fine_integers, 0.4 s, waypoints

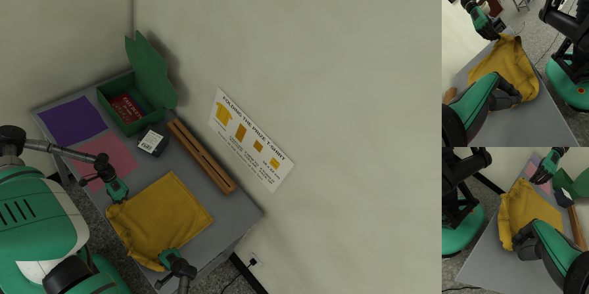R 340 -184 40, 0 -8 -100, 8 99 -8, 0, tips 13 50 120, 19 57 126, 3 52 123, -13 50 122, -28 52 109. L 331 181 43, 0 8 -100, -10 99 8, 0, tips 16 -46 125, 23 -52 126, 7 -47 126, -13 -47 122, -27 -49 109. Base. Camera 45 -425 1534, 48 31 -82, 74 -64 19
33963,-18413,4039,1310,31334,-1257,0,1274,5033,12017,1911,5734,12588,334,5197,12346,-1258,4979,12172,-2803,5170,10909,33090,18057,4257,1512,-31348,-1205,0,1618,-4650,12464,2298,-5155,12610,748,-4737,12573,-1258,-4673,12182,-2738,-4918,10929,0,0,0

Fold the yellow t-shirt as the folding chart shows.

33925,-18373,4523,1304,31326,-1334,0,1878,7060,10891,1956,3751,11751,421,4650,12061,-1259,4972,12172,-2793,5260,10910,33088,18010,4826,1503,-31325,-1277,0,1418,-4250,12364,2198,-5155,12610,348,-5137,12573,-1258,-5073,12182,-2738,-5318,10929,-12,-21,6
